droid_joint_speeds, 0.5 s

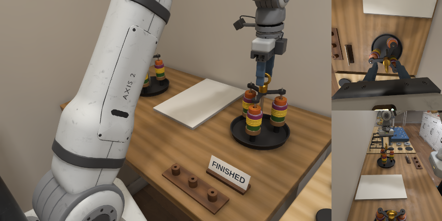R joints -12 30 83 0 67 83, 634 123 1063, 0 -1 -100, 94 34 -1, 51. Torso joints 500. Base. Camera 72 -319 1393, 39 76 -52, 85 -52 -11

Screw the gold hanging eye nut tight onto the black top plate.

[0.00, -0.05, -0.09, 0.00, 0.13, 0.00, 0.53, 0.000, 0.000, 0.000, 0.000]
